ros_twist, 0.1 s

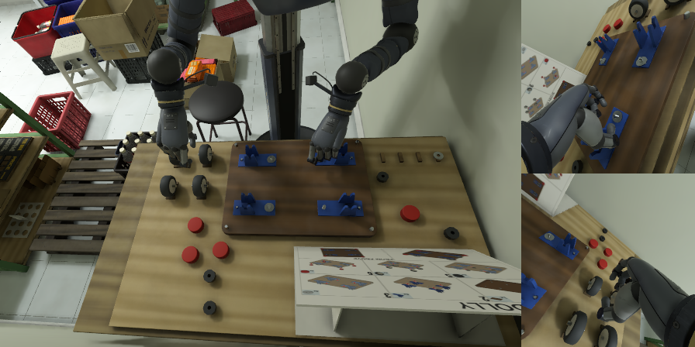R 362 -386 994, 1 0 -100, 95 -30 1, 22, tips 16 21 106, 17 73 108, 6 43 74, -10 40 66, -21 39 60. L 418 -40 908, 8 6 -99, -61 79 -1, 23, tips 17 -20 107, 17 -73 108, 6 -44 71, -10 -42 60, -22 -40 55. Camera 801 -253 1548, -51 4 -86, 25 96 -11

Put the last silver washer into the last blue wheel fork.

right_twist: {linear: {x: 0.000, y: 0.000, z: 0.000}, angular: {x: 0.00, y: 0.00, z: 0.00}}
right_gripper: {position: 0.022}
right_thumb: {thumb_x: 0.000, thumb_y: 0.000, thumb_z: 0.000}
right_index: {index_x: 0.000, index_y: 0.000, index_z: 0.000}
right_middle: {middle_x: 0.000, middle_y: 0.000, middle_z: 0.000}
right_ring: {ring_x: 0.000, ring_y: 0.000, ring_z: 0.000}
right_little: {little_x: 0.000, little_y: 0.000, little_z: 0.000}
left_twist: {linear: {x: 0.017, y: 0.056, z: 0.151}, angular: {x: 0.00, y: -0.01, z: 0.27}}
left_gripper: {position: 0.023}
left_thumb: {thumb_x: 0.000, thumb_y: 0.000, thumb_z: 0.000}
left_index: {index_x: 0.000, index_y: 0.000, index_z: 0.000}
left_middle: {middle_x: 0.000, middle_y: 0.000, middle_z: 0.000}
left_ring: {ring_x: 0.000, ring_y: 0.000, ring_z: 0.000}
left_little: {little_x: -0.003, little_y: 0.005, little_z: 0.015}
